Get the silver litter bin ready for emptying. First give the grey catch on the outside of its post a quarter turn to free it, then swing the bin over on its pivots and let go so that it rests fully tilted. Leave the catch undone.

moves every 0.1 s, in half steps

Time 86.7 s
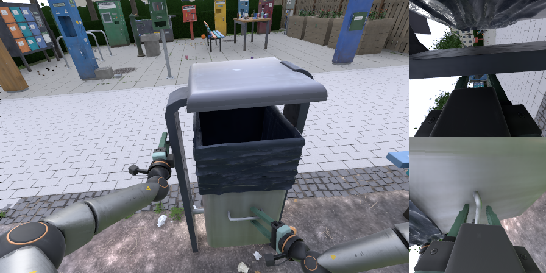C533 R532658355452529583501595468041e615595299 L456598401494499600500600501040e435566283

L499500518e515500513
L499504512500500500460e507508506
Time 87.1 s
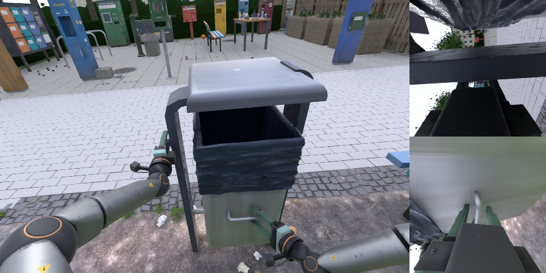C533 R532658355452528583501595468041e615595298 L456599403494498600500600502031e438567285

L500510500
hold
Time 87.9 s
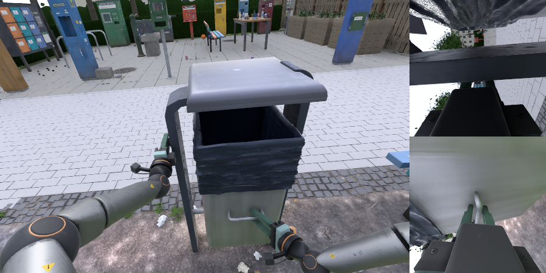C533 R532658356452529583501594467017e615595299 L456600404494499600500600501024e438567285

R498498508 L501500475
R497488512496498499500 L502500451
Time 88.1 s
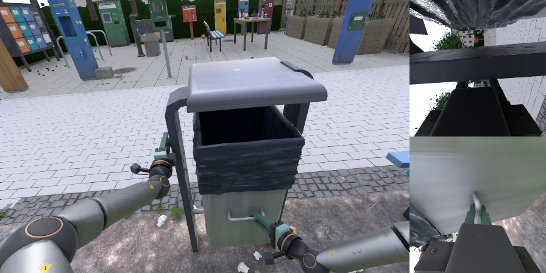C533 R532658356452530582502594466012e615594299 L456600402494499600500600501042e436567284

R496480522496500499500 L501502425
R496470534498500499500 L501502411e452488451
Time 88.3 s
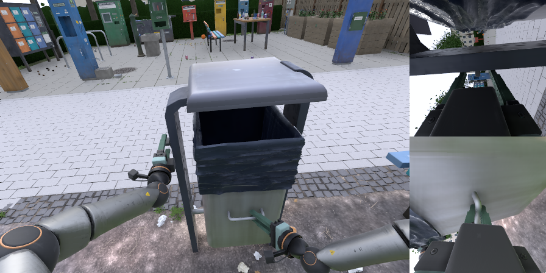C533 R532659356451533581502593463012e616593299 L456600394494499600500600501056e431566279

R494456548500500500500 L496502413
R495448561500502500500 L493500429
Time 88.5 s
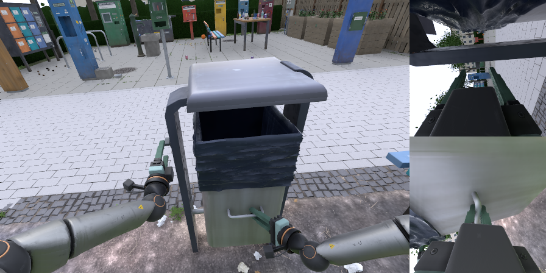C533 R532657359451536580502592460012e616590300 L456600384494499600500600501056e426564273

R495446569500502500500 L494502448
R493448573498500499500 L495500465502500501500
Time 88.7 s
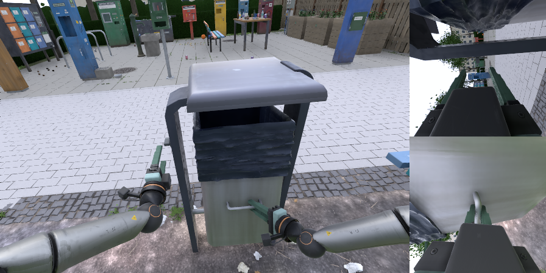C533 R531652365452537579502591459012e615586302 L455600378494499600500600501056e423564269

R494452571498500499500 L498502485
R495458569496500501500
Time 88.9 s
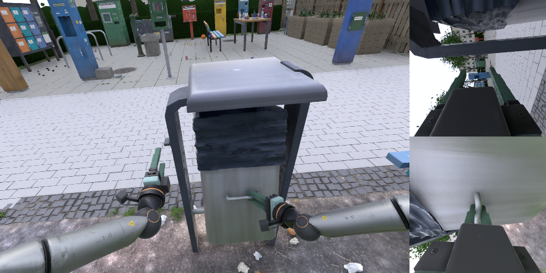C533 R531648372452539579502590457012e614583303 L455600376494498600500600502056e422564268

R494464565494500500500
R495468559494500500500 L500500500
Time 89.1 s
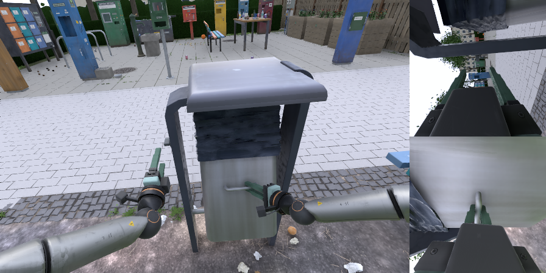C533 R531645380452541577503589455012e611579305 L455600376494498600500600502056e422564268

R495472553494500500500
R494478548494500500500
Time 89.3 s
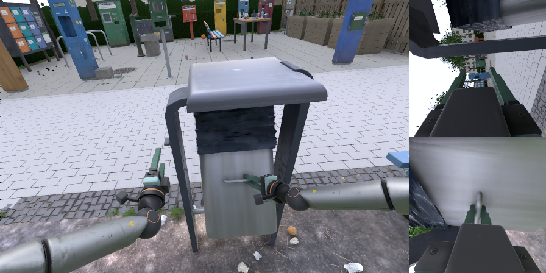C533 R530643387452543576503588452012e607577306 L455601376494498600500600502056e422564268

R495480544494500500500
R495482538496500501500
